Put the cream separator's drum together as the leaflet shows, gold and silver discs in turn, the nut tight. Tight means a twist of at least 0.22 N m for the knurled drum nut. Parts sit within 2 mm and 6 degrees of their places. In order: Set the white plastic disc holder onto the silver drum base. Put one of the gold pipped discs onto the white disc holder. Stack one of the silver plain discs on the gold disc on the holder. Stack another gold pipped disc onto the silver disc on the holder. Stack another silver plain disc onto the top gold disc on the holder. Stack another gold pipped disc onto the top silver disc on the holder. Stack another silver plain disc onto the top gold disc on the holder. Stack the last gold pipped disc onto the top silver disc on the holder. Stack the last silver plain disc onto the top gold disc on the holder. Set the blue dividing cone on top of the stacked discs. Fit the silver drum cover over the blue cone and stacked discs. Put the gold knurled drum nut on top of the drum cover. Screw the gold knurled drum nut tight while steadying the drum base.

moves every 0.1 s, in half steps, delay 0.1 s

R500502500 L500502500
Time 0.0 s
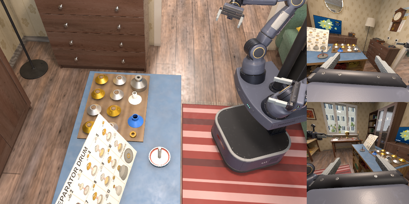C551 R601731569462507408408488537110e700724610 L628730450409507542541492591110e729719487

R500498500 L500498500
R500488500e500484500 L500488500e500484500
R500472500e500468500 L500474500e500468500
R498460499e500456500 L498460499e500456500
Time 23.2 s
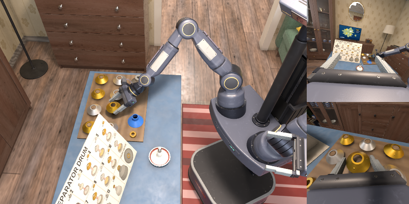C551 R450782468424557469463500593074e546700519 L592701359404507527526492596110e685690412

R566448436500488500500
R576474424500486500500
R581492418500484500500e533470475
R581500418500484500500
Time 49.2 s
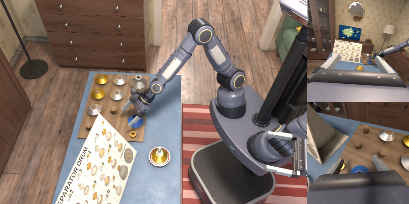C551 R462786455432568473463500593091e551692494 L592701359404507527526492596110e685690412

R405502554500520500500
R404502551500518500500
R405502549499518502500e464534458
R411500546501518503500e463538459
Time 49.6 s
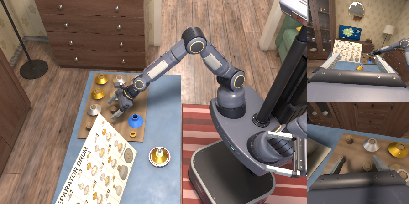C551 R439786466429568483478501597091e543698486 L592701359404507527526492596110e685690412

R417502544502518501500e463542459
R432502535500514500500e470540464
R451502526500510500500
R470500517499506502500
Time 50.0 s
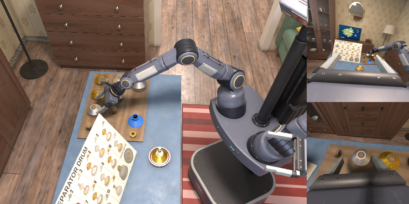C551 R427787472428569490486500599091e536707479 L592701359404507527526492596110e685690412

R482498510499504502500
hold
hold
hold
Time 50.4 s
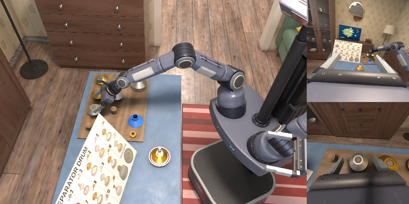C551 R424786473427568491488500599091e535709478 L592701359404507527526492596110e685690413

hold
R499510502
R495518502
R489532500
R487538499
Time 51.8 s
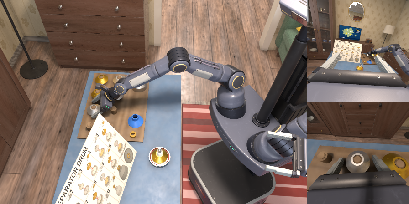C551 R421797473427568491488500599091e529716479 L592701359404507527526492596110e685690413

hold
hold
hold
hold
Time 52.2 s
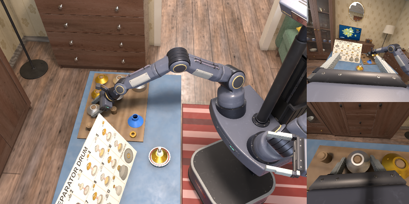C551 R421798473428568491488500599075e529716479 L592701359404507527526492596110e685690413

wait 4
R503500499
hold
hold
R502500501
hold
R502498501
R502488501
R502472501
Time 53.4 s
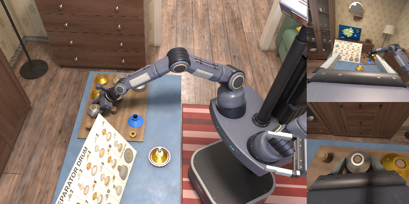C551 R421797473428568491488500599075e530715478 L592701359404507527526492596110e685690413

R505446498
R515424491500498500500
R533416475500494500500
R552424462500488500500
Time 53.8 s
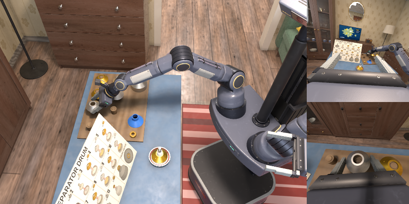C551 R424782470428568489486501599075e536707476 L592701359404507527526492596110e685690413

R570448448500484500500
R583470439500482500500
R590488431500482500500
R592498432500480500500
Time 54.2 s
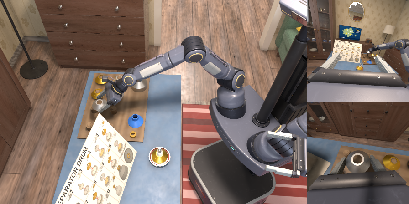C551 R441774458429568481474500597075e549695478 L592701359404507527526492596110e685690412

R590502433501480498500
R590502431501480498500
R590502431500480500500
R593504430500480500500
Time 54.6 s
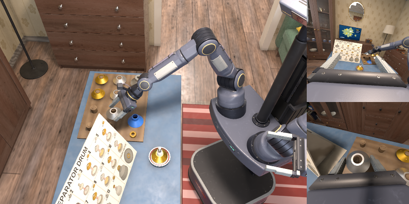C551 R457774445432568473462500593075e558688480 L592701359404507527526492596110e685690412

R591504434500480500500
R590502433500480500500
R590502433500480500500
R592502432498480499500
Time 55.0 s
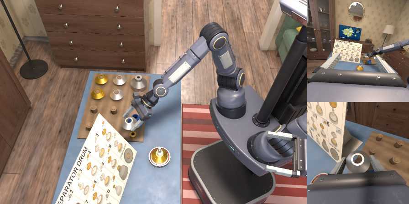C551 R479774429437568462448499585075e567684481 L592701359404507527526492596110e685690412

R591502434498480499500
R589502435500482500500
R589504435501482498500
R583504439501482498500
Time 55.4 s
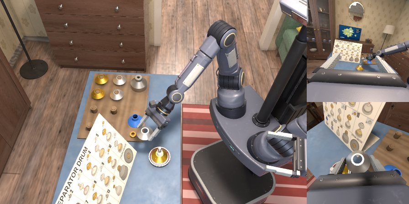C551 R498774415443568454437500577075e574682479 L592701359404507527526492596110e685690412

R566502451500484500500
R549502465500488500500
R531504479
R518504489498496499500
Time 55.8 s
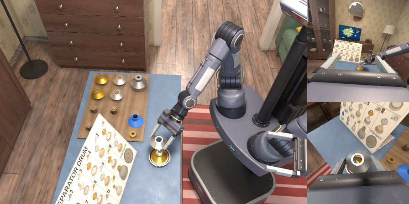C551 R508774407447568450430500572075e579681476 L592701359404507527526492596110e685690412

R509504495
hold
hold
hold
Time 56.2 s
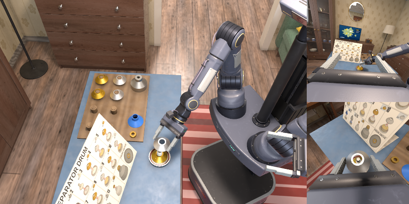C551 R510774406448568448430500571075e579681477 L592701359404507527526492596110e685690412

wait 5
R499504502
hold
hold
hold
R498514499
R493526497
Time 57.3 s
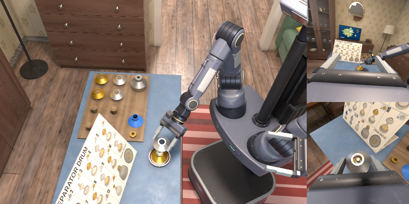C551 R509776406448568448430500571075e578681477 L592701359404507527526492596110e685690412

R488546492
R489560491e453520479
R494564495e452522480
R499560497e455522488
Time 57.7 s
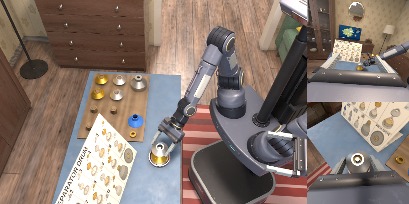C551 R507786404448568449430500571075e567686473 L592701359404507527526492596110e685690412

R501552503e461522493
R501544503e472518494
R501530503e482510496
R501520503500500500513e492504499
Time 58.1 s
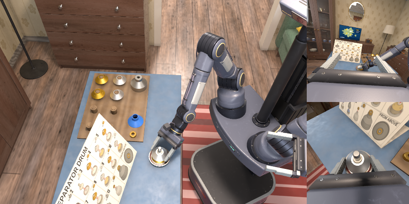C551 R507795404448568448430500571075e559690471 L592701359404507527526492596110e685690412

R501510503
hold
hold
hold
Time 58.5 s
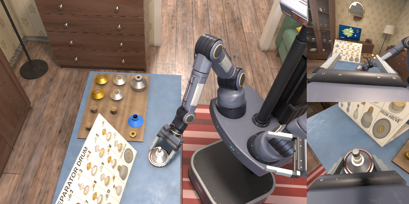C551 R507796404448568448430500571088e558691471 L592701359404507527526492596110e685690412

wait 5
R507492508
R514482517
R518466537500502500500
R514456557500506500503
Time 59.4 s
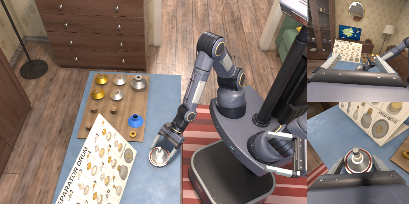C551 R509792407448568449430500571088e562688475 L592701359404507527526492596110e685690412

R489460574500512500500
R458476584500516500500
R432492588500520500500
R425500584500520500500
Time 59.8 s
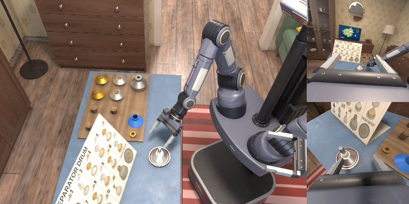C551 R503786424443568454438500578091e565684486 L592701359404507527526492596110e685690412

R419502582502522501500
R421504583502522501500
R422504581500522500500
R422502581500520500500
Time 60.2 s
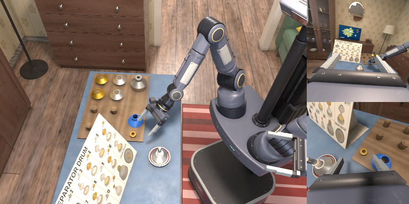C551 R486786440437568464451500587091e561686492 L592701359404507527526492596110e685690412

R422502581500520500500
R421504583500522500500
R422504581499522502500
R424502582499522502500
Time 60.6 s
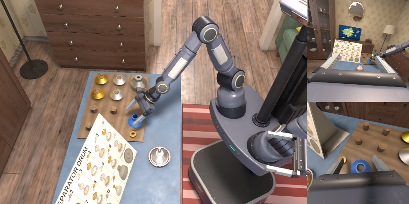C551 R469786457432568474464500593091e555689496 L592701359404507527526492596110e685690412

R424502582502520501500
R424502582502520501500
R424502580500522500500
R425502583500522500500
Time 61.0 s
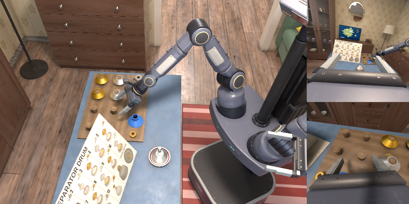C551 R450786475429569486481500598091e549693495 L592701359404507527526492596110e685690412

R424502582500522500500
R424502582500522500500
R425500578499520502500
R434500573501518503500
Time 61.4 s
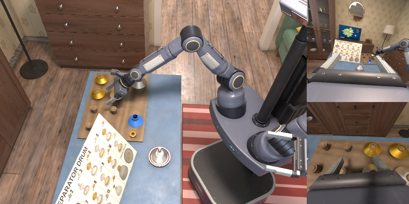C551 R434786492427569496495501600091e541700492 L592701359404507527526492596110e685690412

R447502559502516501500
R461502544502512501500
R477500527
R487498518499504502500
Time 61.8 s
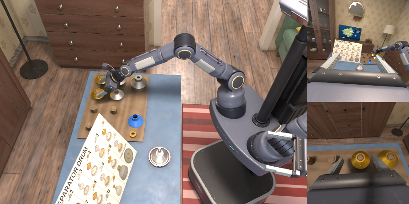C551 R427786500427569502502500600091e535706489 L592701359404507527526492596110e685690412

hold
R499502502
hold
hold
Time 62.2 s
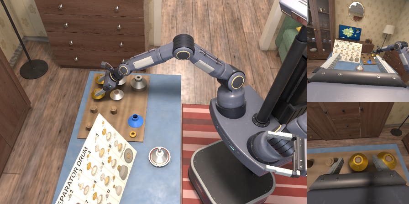C551 R426786501427568502503500600091e535707489 L592701359404507527526492596110e685690412

hold
hold
hold
R503500499
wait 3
R500508500
R497518501
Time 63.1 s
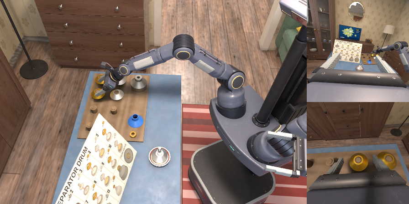C551 R426786500427568502503500600091e535707489 L592701359404507527526492596110e685690412

R491532500
R488538501
R491538500
R496530500
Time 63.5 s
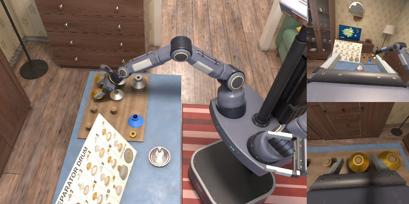C551 R424793500427568502503500600091e531711490 L592701359404507527526492596110e685690412

R499524502
R500518500
R500510500
hold
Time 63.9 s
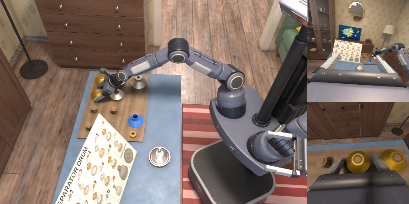C551 R423797500427568502503500600091e529713491 L592701359404507527526492596110e685690412

hold
R504500502500500500473
hold
R502502501
hold
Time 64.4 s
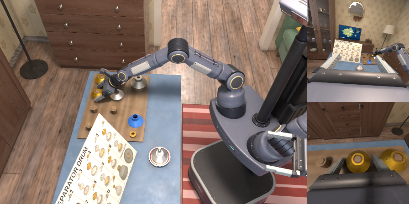C551 R423797500427568502503500600075e529713491 L592701359404507527526492596110e685690412

hold
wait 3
R502488501
R503472499
R507442494
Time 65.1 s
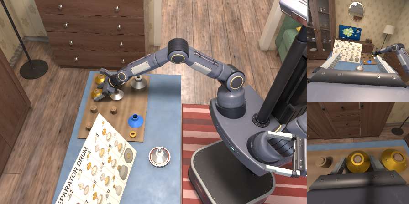C551 R423796500427568502503500600075e530712490 L592701359404507527526492596110e685690412

R515420487500496500500
R530412467500492500500
R547424449500488500500
R564448430500484500500
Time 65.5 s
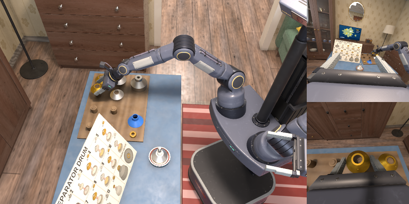C551 R427780495427568499499500600075e540701486 L592701359404507527526492596110e685690413

R573474421500480500500
R575492416500478500500
R576500414501478498500
R580502411501478498500
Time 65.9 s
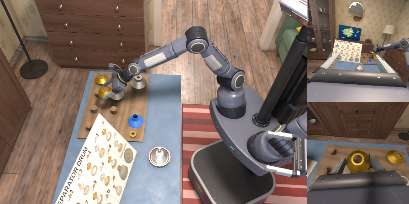C551 R442774479428568489485500599075e552692487 L592701359404507527526492596110e685690412

R578502415500478500500
R581502414500478500500
R580502415498478499500
R578502415498478499500
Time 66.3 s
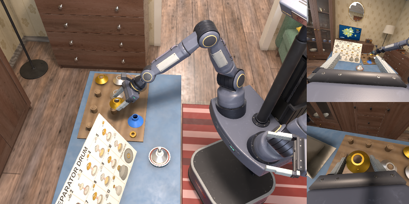C551 R461774458431568477468500595075e561686488 L592701359404507527526492596110e685690412

R578504415500478500500
R581504414500478500500
R582504412500478500500
R577502416500480500500
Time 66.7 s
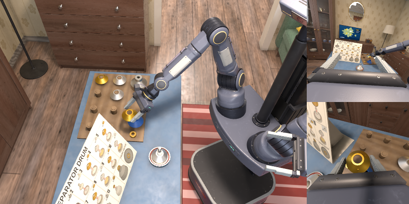C551 R476774443435568468455500590075e568683486 L592701359404507527526492596110e685690412

R578502415500478500500
R580502415500478500500
R580504415498478499500
R579504417498478499500
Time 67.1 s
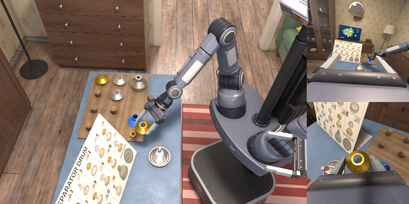C551 R492774425440568458442499582075e574681482 L592701359404507527526492596110e685690412

R573502421500480500500
R563502434500484500500
R545504454500488500500
R528504471500492500500
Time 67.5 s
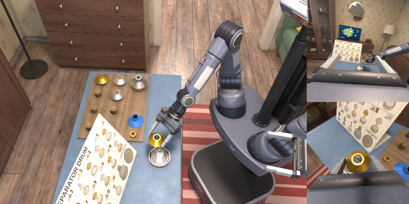C551 R508774409447568450432500573075e579681477 L592701359404507527526492596110e685690412

R516502483500494500500
R508502493
hold
hold
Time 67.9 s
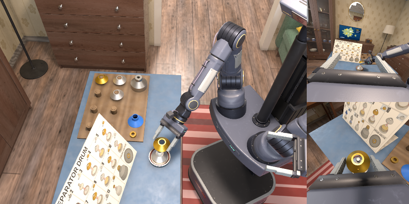C551 R510774406448568449430499571075e579681476 L592701359404507527526492596110e685690412

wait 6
R498504504
hold
hold
hold
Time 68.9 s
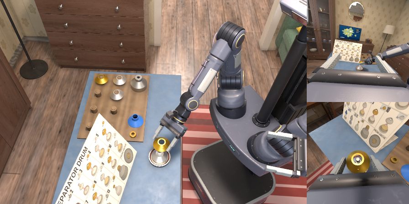C551 R510775406448568449430499571075e579681476 L592701359404507527526492596110e685690412

R498512499
R494524495
R490544493
R491558491
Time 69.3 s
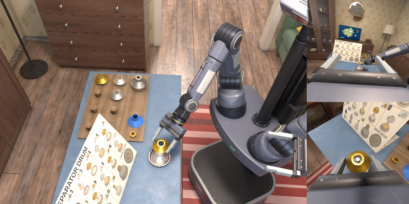C551 R508779405448569449430499571075e574683475 L592701359404507527526492596110e685690412

R494564495
R498560499
R501550503
R501540503
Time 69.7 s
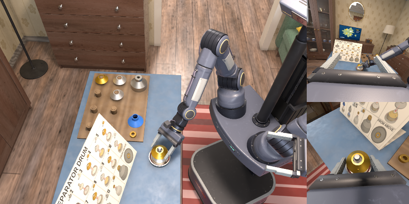C551 R507791404448568449430499571075e561688473 L592701359404507527526492596110e685690412

R501530503
R501518503500500500513
R501510503
hold
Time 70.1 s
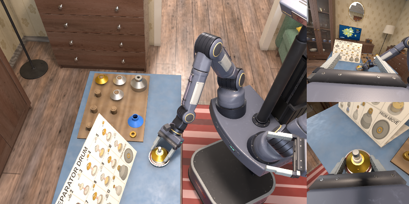C551 R507795404448568449430499571075e558691472 L592701359404507527526492596110e685690412

hold
hold
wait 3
R507494508
R513484519
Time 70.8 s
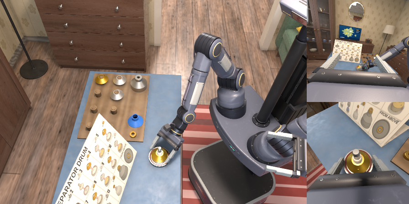C551 R508795405448569449430499571088e558690473 L592701359404507527526492596110e685690412

R519468541500504500500
R513458563500512500503
R492464582499522502500
R464480595499530502500e542476534
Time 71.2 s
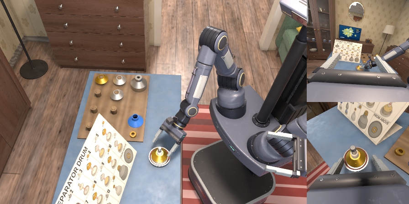C551 R510787414445568452434500575089e566684481 L592701359404507527526492596110e685690412

R441494601499536502500
R432500597499538502500
R428504597501540503500
R430506596501540503500
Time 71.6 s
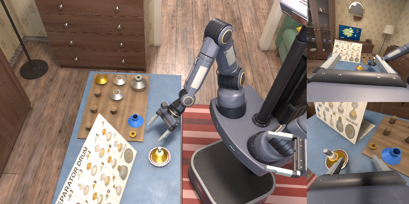C551 R496785436432567470459499591091e568683485 L592701359404507527526492596110e685690412

R433506595499538502500
R431504599499538502500e497504488
R431504599501538503500e495506478
R436502594501538503500
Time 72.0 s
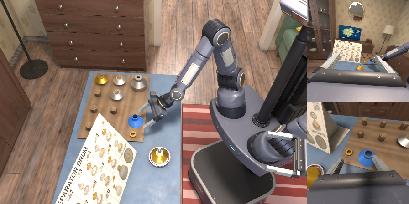C551 R483786454426566487482500598091e565685483 L592701359404507527526492596110e685690412

R436504594501538503500
R434504598501540503500
R437504597501538503500
R438502595498538504500e478530433
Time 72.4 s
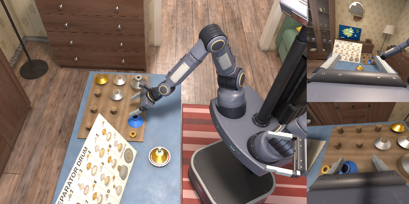C551 R469786473425565508510499600091e560688475 L592701359404507527526492596110e685690412

R446504585499534502500e480542412
R453504575501530503500e484568374
R458502564500526504500e485596353
R465500552500522504500e482602375
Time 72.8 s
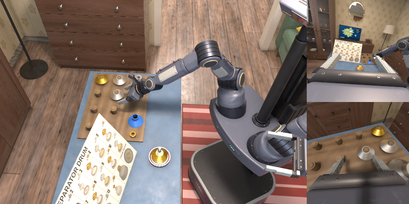C551 R457786490428565525532500595091e555702453 L592701359404507527526492596110e685690412

R474500543501518503500e482584417
R485502533500512500500e486554458
R494502519500506500500e493526481
Re500510491
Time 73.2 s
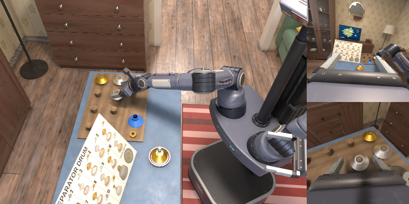C551 R452786498430564533543500590091e552714442 L592701359404507527526492596110e685690412

hold
hold
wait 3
R503502503
hold
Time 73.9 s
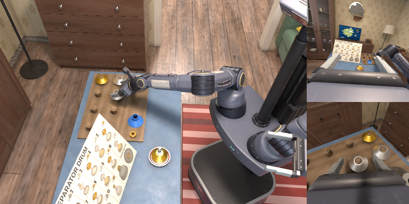C551 R452786498430564533543500590091e552715442 L592701359404507527526492596110e685690412

hold
hold
R501510503
R498520504
R492532507
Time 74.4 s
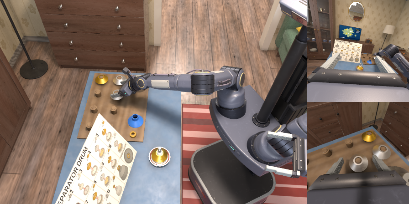C551 R452788498431564533543500590091e551714443 L592701359404507527526492596110e685690412

R490542508
R492540507
R496532505
R500526504e489482534
